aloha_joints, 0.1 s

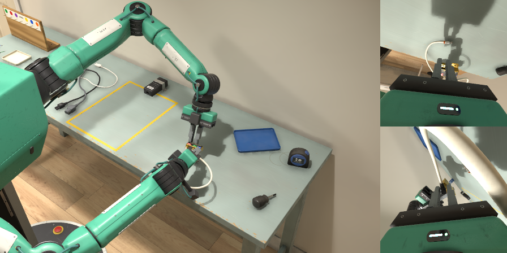R joints 61 -8 -73 69 -86 34 -100, 551 368 913, -3 95 -32, -51 -29 -81, 17. L joints -50 107 35 102 -56 65 -75, 513 428 897, -2 -42 -91, 100 2 -4, 11. Torso joints 571. Camera 991 -479 1836, -36 67 -65, 88 47 -1
[-0.872, 1.872, 0.606, 1.776, -0.983, 1.140, -1.317, 0.10, 1.062, -0.144, -1.271, 1.207, -1.501, 0.587, -1.741, 0.16, 0.571]

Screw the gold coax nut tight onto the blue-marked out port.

[-0.872, 1.872, 0.606, 1.776, -0.983, 1.140, -1.317, 0.00, 1.055, -0.147, -1.258, 1.205, -1.516, 0.600, -2.200, 0.24, 0.571]
